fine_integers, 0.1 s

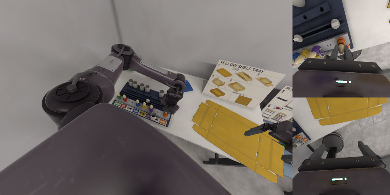R 452 -240 1140, 0 0 -100, 0 -100 0, 110. L 417 147 907, 0 0 -100, -6 -100 0, 19. Base. Head 44 57. Camera 107 48 1542, 39 38 -84, 69 -72 0
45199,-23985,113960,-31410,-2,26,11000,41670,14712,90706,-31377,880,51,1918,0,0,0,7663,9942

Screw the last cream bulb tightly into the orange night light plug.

45208,-23996,113956,-31411,-1,39,11000,41712,14752,90241,-31375,897,45,29,-4,6,-3,7640,9941
